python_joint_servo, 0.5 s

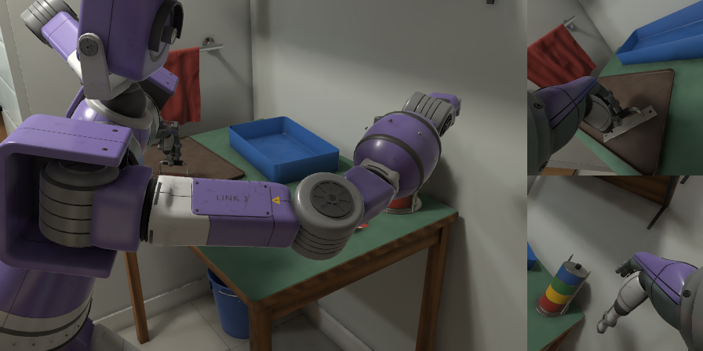R joints 107 1 -62 58 79 -35 -15, 673 198 1065, 30 49 -82, 43 70 57, 96, tips 15 -12 123, 21 106 124, 4 106 125, -13 107 122. L joints 82 143 -114 132 8 -39 125, 83 585 865, 3 10 -99, -24 -96 -11, 8, tips 15 -37 123, 24 -59 125, 7 -60 125, -10 -41 60. Torso joints 390. Base. Camera 275 -794 1461, 4 90 -43, 100 -6 -2
right.servo_j([1.870, 0.023, -1.079, 1.007, 1.374, -0.616, -0.262])
right.gripper.move(0.096)
right.move_thumb(0.015, -0.012, 0.123)
right.move_index(0.021, 0.106, 0.124)
right.move_middle(0.004, 0.106, 0.125)
right.move_ring(-0.013, 0.107, 0.122)
left.servo_j([1.427, 2.487, -1.981, 2.310, 0.136, -0.687, 2.180])
left.gripper.move(0.008)
left.move_thumb(0.015, -0.037, 0.123)
left.move_index(0.024, -0.059, 0.125)
left.move_middle(0.007, -0.060, 0.125)
left.move_ring(-0.010, -0.041, 0.060)
torso.move(0.390)
base.move(0.000, 0.000, 0.000)

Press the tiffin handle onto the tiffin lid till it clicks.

left.servo_j([1.342, 2.554, -1.888, 2.342, 0.213, -0.632, 2.159])
left.gripper.move(0.000)
left.move_thumb(0.024, -0.084, 0.090)
left.move_index(0.019, -0.032, 0.111)
left.move_middle(0.004, -0.034, 0.109)
left.move_ring(-0.010, -0.042, 0.057)
